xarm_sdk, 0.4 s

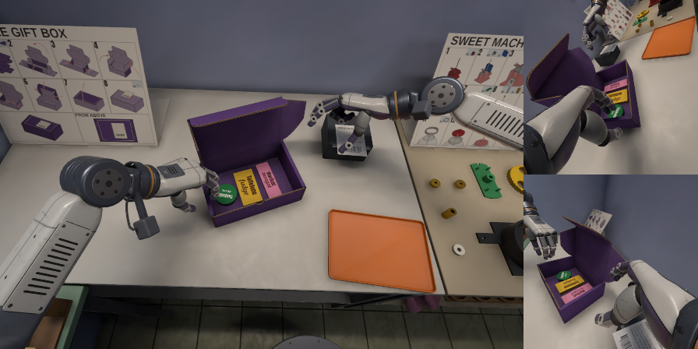R 628 -163 154, -7 56 -83, 83 49 25, 78, tips 15 0 124, 24 93 126, 6 93 125, -10 40 67, -21 39 60. L 572 155 110, -6 -12 -99, -37 92 -9, 35, tips 15 -22 125, 23 -72 126, 6 -72 125, -10 -41 66, -22 -39 60. Camera 314 118 631, 47 -18 -87, -31 -95 3
right.set_servo_cartesian([627.9, -162.7, 154.2, 163.0, -30.0, 129.1])
right.set_gripper_position(693)
right.move_thumb(15.2, -0.1, 124.2)
right.move_index(23.9, 93.0, 125.6)
right.move_middle(6.1, 93.3, 125.2)
right.move_ring(-9.7, 39.7, 66.6)
right.move_little(-21.4, 38.7, 59.7)
left.set_servo_cartesian([572.4, 155.2, 110.0, -174.8, -5.5, -158.5])
left.set_gripper_position(309)
left.move_thumb(15.0, -21.8, 124.6)
left.move_index(23.4, -71.7, 125.7)
left.move_middle(6.2, -71.7, 125.3)
left.move_ring(-9.5, -40.7, 65.8)
left.move_little(-21.6, -38.7, 60.0)

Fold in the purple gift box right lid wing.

right.set_servo_cartesian([650.6, -200.2, 167.9, 165.9, -44.9, 103.2])
right.set_gripper_position(689)
right.move_thumb(15.2, -0.4, 123.5)
right.move_index(23.5, 92.7, 125.6)
right.move_middle(6.6, 93.1, 125.3)
right.move_ring(-9.7, 39.7, 66.4)
right.move_little(-21.0, 38.8, 59.2)
left.set_servo_cartesian([570.8, 143.2, 102.3, -180.1, 0.0, -169.0])
left.set_gripper_position(308)
left.move_thumb(15.2, -21.9, 124.9)
left.move_index(23.4, -71.7, 125.9)
left.move_middle(6.2, -71.8, 125.3)
left.move_ring(-9.6, -41.2, 65.1)
left.move_little(-21.4, -38.8, 60.1)
